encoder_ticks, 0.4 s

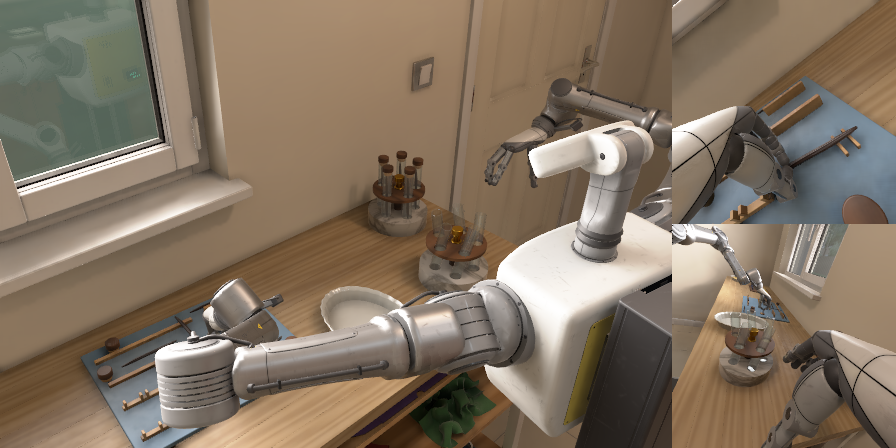R joints 59 84 -49 93 142 -76 -46, 559 -366 1025, -24 28 -93, 35 92 18, 104, tips 9 -10 133, 25 112 135, 6 113 135, -11 113 131. L joints 36 95 -66 125 36 -40 78, 546 443 858, 0 -5 -100, -100 -9 0, 0, tips 18 -41 123, 19 -58 125, 7 -47 71, -11 -45 63. Torso joints 668. Base. Camera -424 741 1799, 73 -42 -54, -51 -86 -1
2724,3008,1486,3101,3665,1185,1530,104,9,-10,133,25,112,135,6,113,135,-11,113,131,2461,3130,1299,3475,2453,1587,2932,0,18,-41,123,19,-58,125,7,-47,71,-11,-45,63,668,0,0,2048

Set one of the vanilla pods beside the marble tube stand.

2725,3008,1486,3101,3665,1185,1530,104,9,-10,133,25,112,135,7,113,135,-11,113,131,2493,3160,1310,3495,2519,1578,2893,0,19,-47,121,20,-53,122,7,-48,69,-11,-45,63,668,0,0,2048
